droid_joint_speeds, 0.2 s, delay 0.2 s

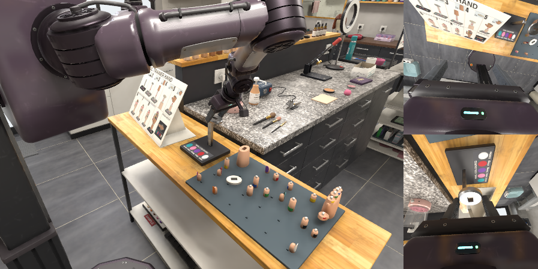R joints 102 36 -126 92 -29 23 -109, 547 -72 1029, 7 54 -84, -99 13 0, 55. L joints 154 40 -136 109 -79 43 143, 442 244 1278, 0 0 -100, 0 -100 0, 110. Torso joints 859. Base. Camera -84 -621 1437, 62 60 -51, 70 -71 1

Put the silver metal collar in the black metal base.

[-0.10, -0.27, 0.09, -0.24, 0.00, 0.02, 0.10, 0.59, 0.00, 0.00, 0.00, 0.00, 0.00, 0.00, 0.00, 0.00, 0.000, 0.000, 0.000, 0.00]
